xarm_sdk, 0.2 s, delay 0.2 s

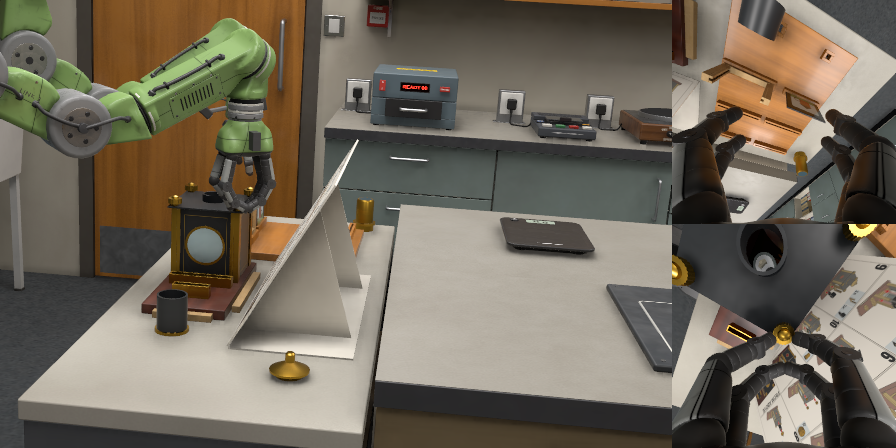R 488 107 166, 1 0 -100, 84 54 0, 15, tips 19 -15 145, 18 16 146, -18 5 141, -18 -4 142. L 439 468 172, 18 8 -98, -38 92 0, 93, tips 18 54 147, 18 -54 146, -18 -54 147, -18 54 147. Base. Camera 768 -1437 543, -7 97 -25, 99 9 6
right.set_servo_cartesian([488.5, 106.7, 165.6, 179.8, 0.3, 122.9])
right.set_gripper_position(98)
right.move_thumb(18.6, -14.8, 145.4)
right.move_index(18.4, 15.8, 145.7)
right.move_middle(-18.4, 5.0, 141.5)
right.move_ring(-18.4, -4.4, 141.5)
left.set_servo_cartesian([439.3, 467.9, 171.8, 179.9, 11.4, -157.6])
left.set_gripper_position(625)
left.move_thumb(17.9, 54.3, 146.8)
left.move_index(18.4, -54.5, 146.3)
left.move_middle(-18.4, -54.5, 146.6)
left.move_ring(-18.4, 54.5, 146.8)
base.move(0.0, 0.0, 0.0)

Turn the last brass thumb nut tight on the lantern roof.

right.set_servo_cartesian([488.5, 106.0, 165.6, 179.8, 0.3, 122.8])
right.set_gripper_position(4)
right.move_thumb(18.1, 13.7, 129.4)
right.move_index(18.4, -25.2, 121.8)
right.move_middle(-18.4, -20.5, 121.5)
right.move_ring(-18.4, 21.1, 121.5)
left.set_servo_cartesian([439.5, 467.1, 172.1, 179.9, 11.5, -157.6])
left.set_gripper_position(627)
left.move_thumb(18.0, 54.4, 146.8)
left.move_index(18.4, -54.8, 146.3)
left.move_middle(-18.4, -54.8, 146.6)
left.move_ring(-18.4, 54.8, 146.8)
base.move(0.1, -0.1, -0.1)
